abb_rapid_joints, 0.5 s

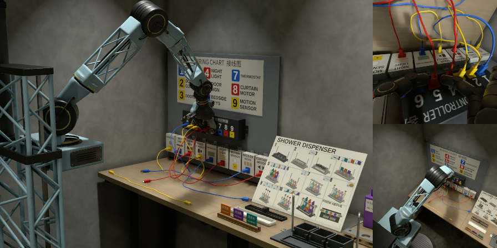R joints 37 40 35 103 3 21 -100, 827 -39 229, 42 30 -85, 1 94 34, 22, tips 0 -25 157, 30 126 156, 0 21 160, -30 126 155. Torso joints 511. Base. Camera -885 -1632 700, 69 70 -18, 71 -70 0
MoveAbsJ [36.7,39.7,35.3,103.0,2.8,20.7,-100.1], vmax, fine, tool0;
g_MoveTo 22.2;
Set_thumb [0.0,-24.5,157.5];
Set_index [30.3,125.5,156.1];
Set_middle [0.0,21.0,160.1];
Set_ring [-30.3,126.3,154.7];
Set_torso [510.6];
Set_base [0.0,0.0,0.0];

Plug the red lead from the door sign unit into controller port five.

MoveAbsJ [36.0,39.5,34.6,102.7,3.1,21.0,-99.0], vmax, fine, tool0;
g_MoveTo 23.8;
Set_thumb [0.0,-24.3,158.0];
Set_index [30.3,124.8,156.7];
Set_middle [0.0,23.2,160.2];
Set_ring [-30.3,124.0,157.7];
